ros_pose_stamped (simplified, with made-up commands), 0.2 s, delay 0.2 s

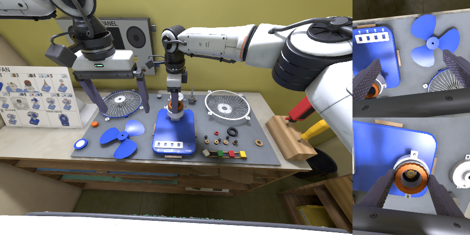R 543 23 120, 0 -1 -100, 100 0 0, 69. L 411 179 221, 0 0 -100, -5 100 0, 128. Camera 147 3 489, 65 3 -76, 4 -100 0
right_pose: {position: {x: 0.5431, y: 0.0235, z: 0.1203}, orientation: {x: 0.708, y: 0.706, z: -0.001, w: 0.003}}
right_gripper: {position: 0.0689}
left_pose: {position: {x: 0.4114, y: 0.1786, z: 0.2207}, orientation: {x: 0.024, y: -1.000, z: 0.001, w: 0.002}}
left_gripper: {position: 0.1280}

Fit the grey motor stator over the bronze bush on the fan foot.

right_pose: {position: {x: 0.5421, y: 0.0236, z: 0.1194}, orientation: {x: 0.708, y: 0.707, z: -0.003, w: 0.006}}
right_gripper: {position: 0.0839}
left_pose: {position: {x: 0.4116, y: 0.1797, z: 0.2219}, orientation: {x: 0.024, y: -1.000, z: 0.001, w: 0.002}}
